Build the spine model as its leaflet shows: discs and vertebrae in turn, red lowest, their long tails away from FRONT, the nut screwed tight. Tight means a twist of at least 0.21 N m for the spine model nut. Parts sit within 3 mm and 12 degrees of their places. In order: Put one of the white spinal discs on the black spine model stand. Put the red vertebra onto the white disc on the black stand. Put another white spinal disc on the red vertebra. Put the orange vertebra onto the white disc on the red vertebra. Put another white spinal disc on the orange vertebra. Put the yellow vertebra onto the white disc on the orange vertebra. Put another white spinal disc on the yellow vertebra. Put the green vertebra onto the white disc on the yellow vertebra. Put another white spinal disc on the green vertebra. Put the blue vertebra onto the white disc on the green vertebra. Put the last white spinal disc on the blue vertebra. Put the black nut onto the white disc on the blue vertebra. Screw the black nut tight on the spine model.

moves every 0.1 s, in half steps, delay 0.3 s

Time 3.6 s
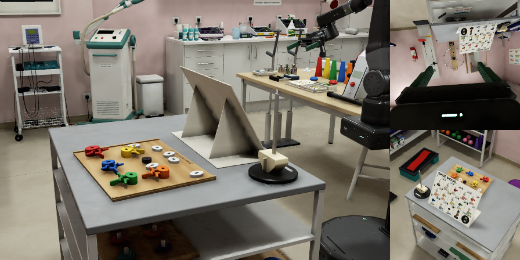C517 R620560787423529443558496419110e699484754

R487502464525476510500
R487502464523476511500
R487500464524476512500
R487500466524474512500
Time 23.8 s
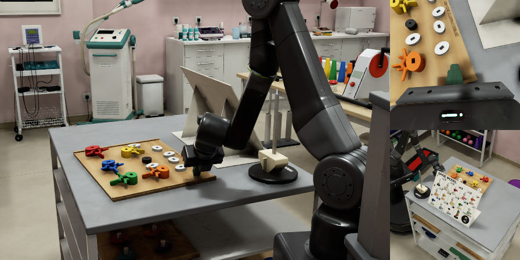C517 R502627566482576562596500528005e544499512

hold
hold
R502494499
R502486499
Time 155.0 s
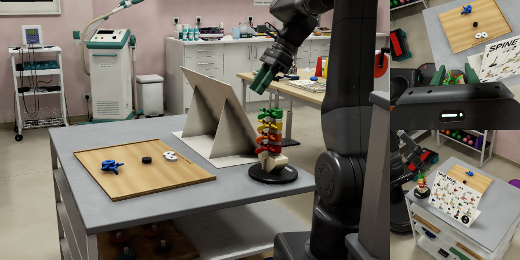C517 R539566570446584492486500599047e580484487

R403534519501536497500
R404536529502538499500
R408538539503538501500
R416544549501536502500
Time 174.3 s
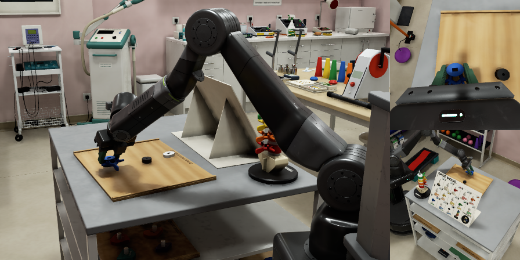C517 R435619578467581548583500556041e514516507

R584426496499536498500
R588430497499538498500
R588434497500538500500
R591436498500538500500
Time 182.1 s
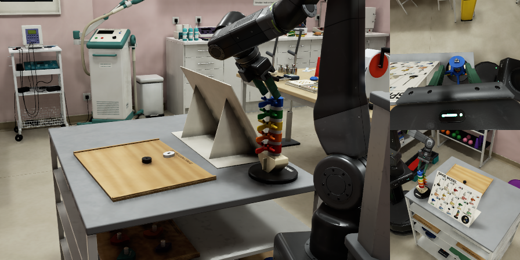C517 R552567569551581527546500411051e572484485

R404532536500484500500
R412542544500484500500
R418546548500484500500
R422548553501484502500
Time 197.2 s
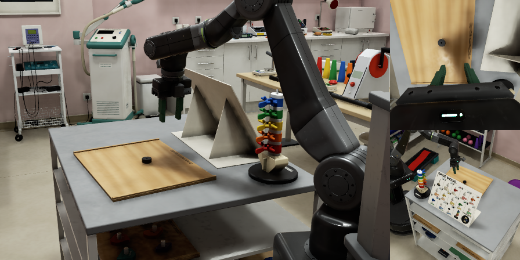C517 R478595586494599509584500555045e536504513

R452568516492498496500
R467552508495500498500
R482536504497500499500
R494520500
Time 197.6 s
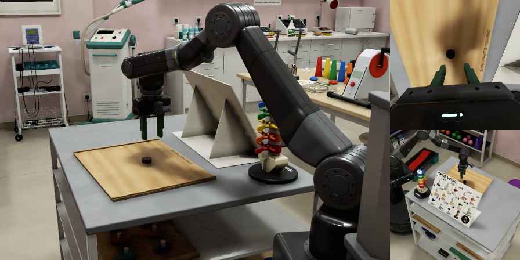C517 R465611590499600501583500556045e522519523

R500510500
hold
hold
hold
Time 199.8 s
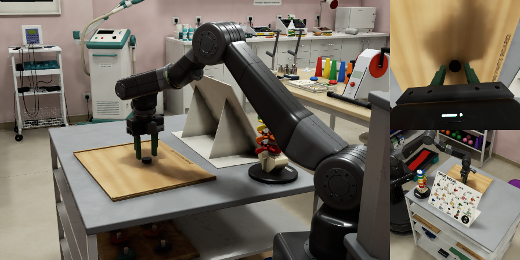C517 R463626591500600500583500556045e516528527

R502498499500500500460
R502498499500500500460
R501496497500500500460
hold
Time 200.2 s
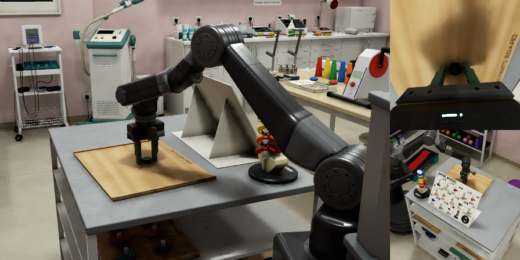C517 R463628591500600500583500556045e516528527

R502498499
R502498499501500502490
R502498499500500500490
R502498499500500500490
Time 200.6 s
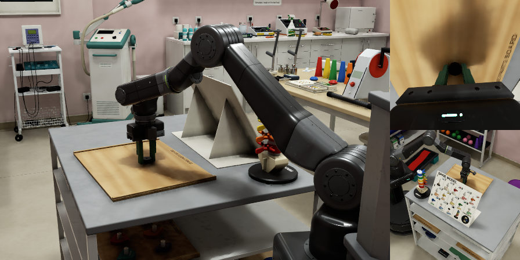C517 R463628591500600500583500556031e516528527

R501498497
hold
hold
hold
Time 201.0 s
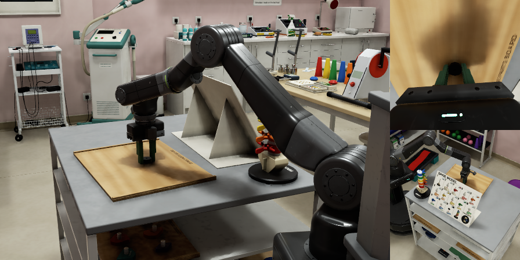C517 R463628591500600500583500556031e516528527

hold
R504486499
R507468497
R521444494
R537428490
R553418487
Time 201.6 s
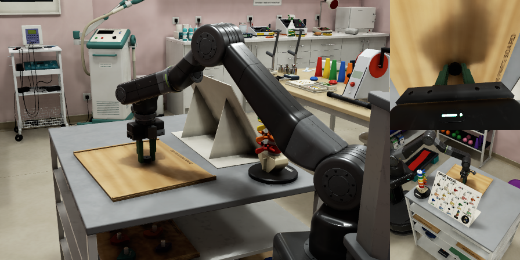C517 R463625591500600500583500556031e517526526

R564418482
R572420482
R577422482
R578426479
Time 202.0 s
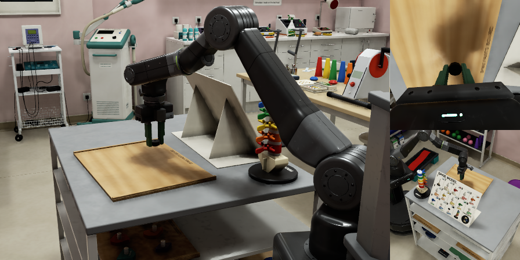C517 R474608588500600500583500556031e527514521

R580428479
R580428481
R580428481499502498500
R581430478
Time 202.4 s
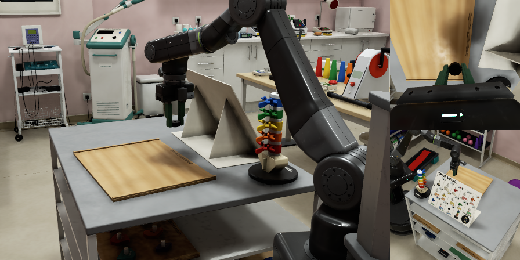C517 R490592584499600500583500556031e541501513

R582430480
R582432480
R584432479
R585434481
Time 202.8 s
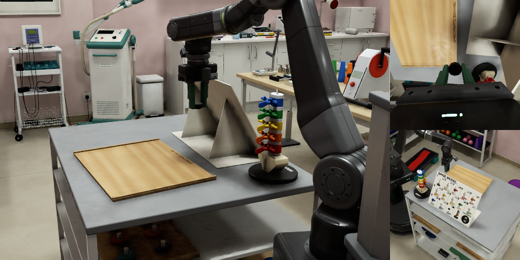C517 R508577580500600500583500555031e555492504

R587436482
R589440482
R591446481
R596458481
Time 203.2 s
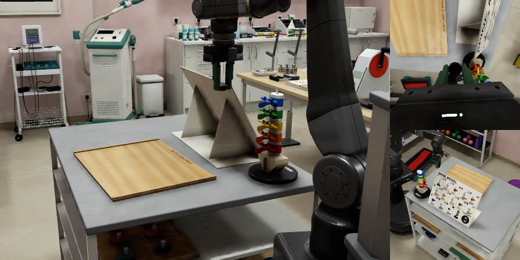C517 R527562576500600500583500555031e568487495

R600472482500502500500
R596498483
R586522485
R557532492
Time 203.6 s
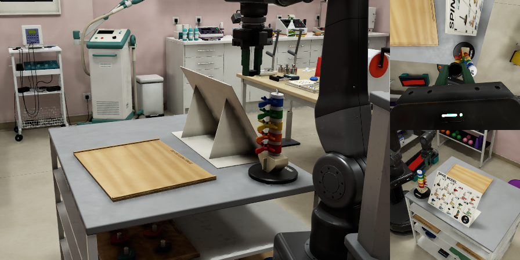C517 R548553572499600500584501555031e578484485

R530532495
R512524498
R504514500
R500506500
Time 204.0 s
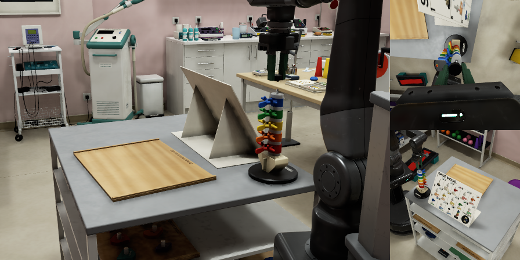C517 R561559570499600500584501554031e581483481

hold
hold
hold
hold
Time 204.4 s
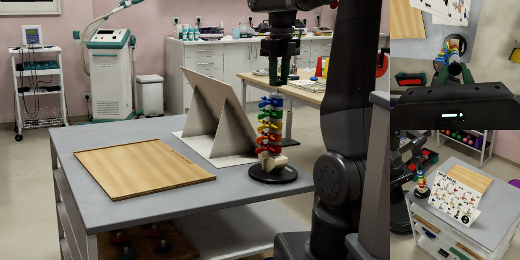C517 R561561570500600500584500554031e581483482

hold
R500500500
hold
R499500498
R499500498
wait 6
R500504500
R500506500
R500508500
R502508499
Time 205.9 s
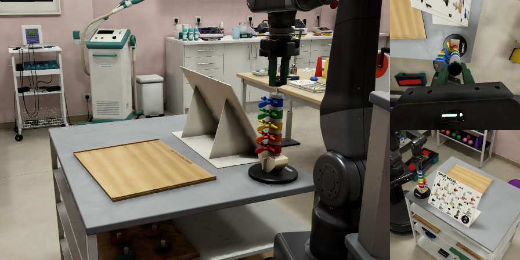C517 R561561570500600500584500554031e581483482

R501508497
R501508497
R499508498
R500508500
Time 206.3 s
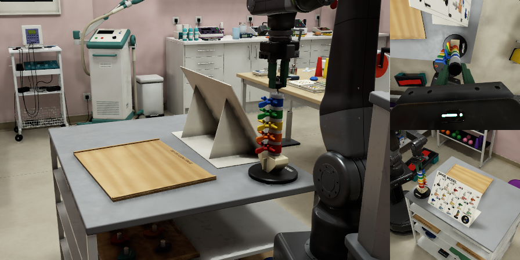C517 R561563570500600500584500554031e580483482

R502508499
R502508499
R500506500
R500508500
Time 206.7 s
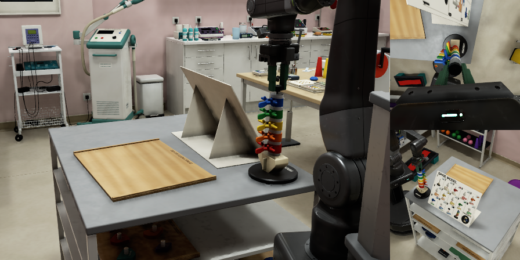C517 R561565570500600500584500554031e580483483

R500500500
hold
hold
hold
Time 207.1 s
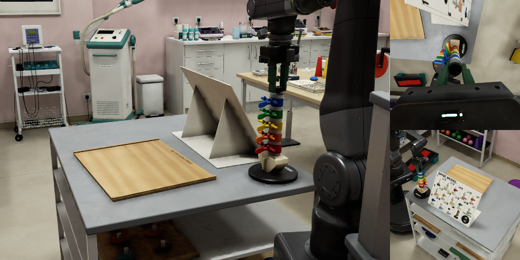C517 R561566570500600500584500554031e580483483

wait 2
R500500500500536500500
R500500500500572500500
R500500500500592500500
R500500500500602500500
R500500500500606500500
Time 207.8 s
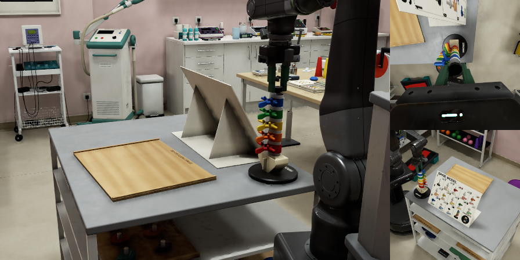C517 R561566570500600500595500530031e580483483

R500500500500608500500
R500500500500608500500
R500500500500608500500
R500500500500608500500
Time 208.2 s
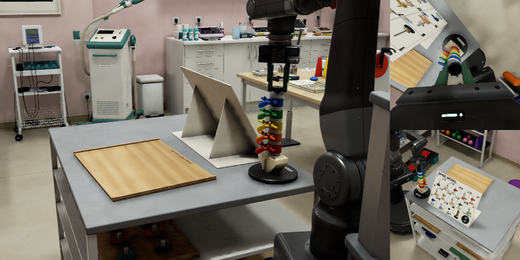C517 R561566570500600500588500452031e580483483

R500500500500608500500
R500500500500608500500
R500498500500608500500
R500498500500608500500
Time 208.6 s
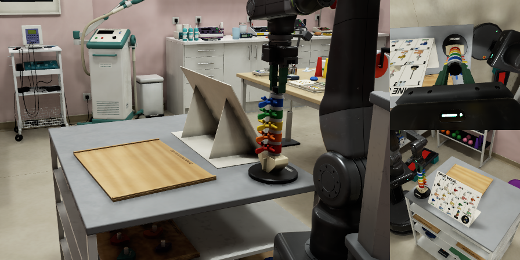C517 R561566570500600500524500403031e580483483

R500498500500606500500
R500498500500596500500
R500498500500580500515
R500498500502548499509
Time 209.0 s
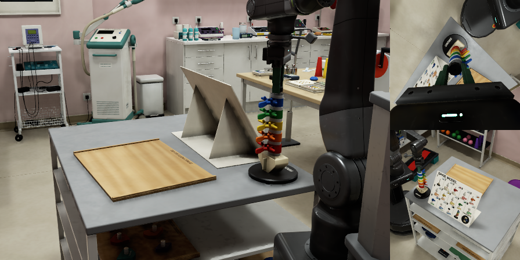C517 R561566570500600500445500416031e580484483

hold
R500498500500502500500
hold
hold
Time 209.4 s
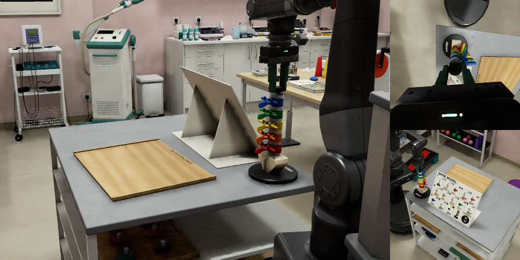C517 R561566570500600500418500443031e580483483

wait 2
R501500497500466500500
R501500497500430500500
R500500500500408500500
R500500500500398500500
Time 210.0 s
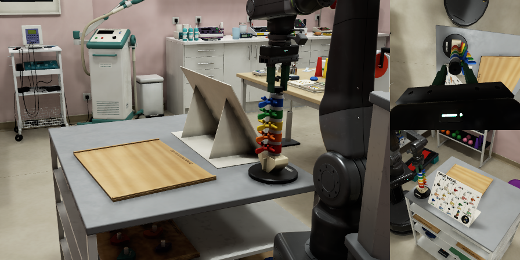C517 R561566570500600500420500441040e580483483

R502500499500394500500
R501498497500394500500
R501498497500394500500
R499500498500394500500
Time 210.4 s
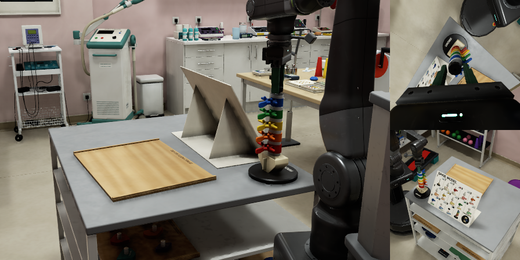C517 R561566570500600500479500402040e580483483

R500500500500394500500
R502500499500398500500
R502498499500422500500
R499498498500450500500
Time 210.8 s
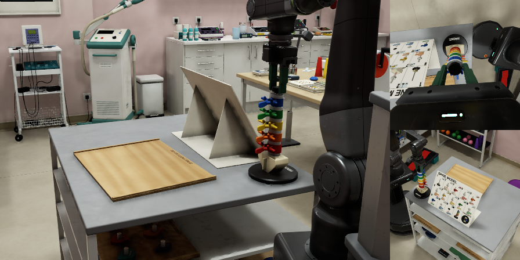C517 R561566570500600500557500418040e580483483

R499500498500464500500
R502500499500466500500
R502500499500464500500
R500500500499460498500
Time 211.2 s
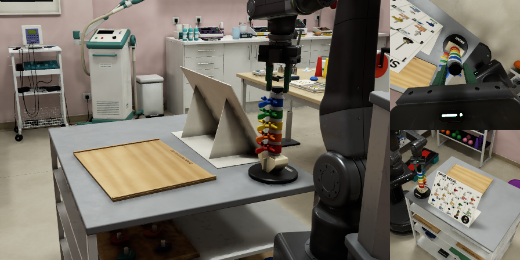C517 R561566570500600500591500458040e580483483

R499498498499436498500
R501498497500408500500
R502500499500396500500
R500500500500398500500
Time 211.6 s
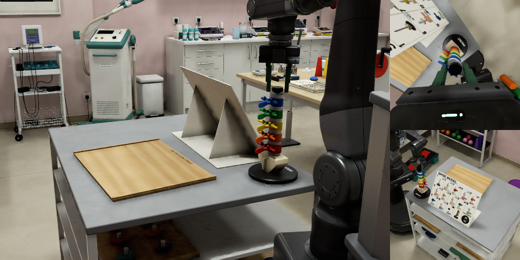C517 R561566570500600500599500488040e580483483

R500500500500422500500
R501498497500450500500
R501498497500464500500
R500500500500466500500
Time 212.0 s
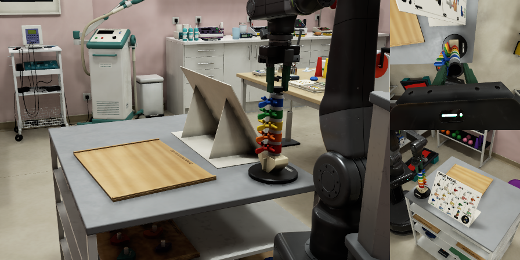C517 R561566570500600500581500559040e580483483

R500500500500464500500
R502500499500464500500
R501498497500466500500
R499498498500466500500
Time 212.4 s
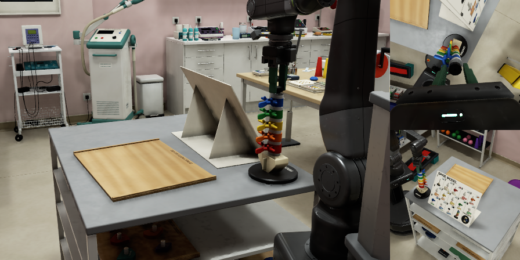C517 R561566570500600500560500580040e580483483

R500500500500466500500
R502500499500466500500
R502500499500464500500
R500498500500460500500
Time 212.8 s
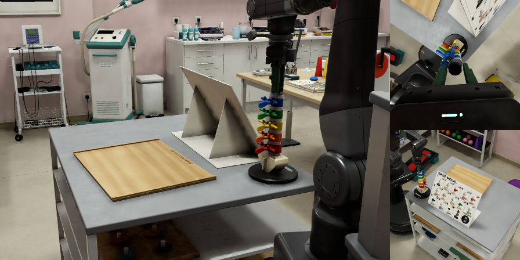C517 R561566570500600500536500593040e580483483

R500498500500436500500
R501500497500408500500
R501500497500396500500
R500500500500392500500
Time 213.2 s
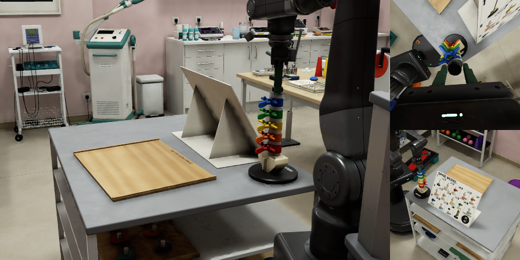C517 R561566570500600500504500600040e580483483

R500500500500392500500
R500498500500396500500
R501498497501406502500
R501500497501420502500
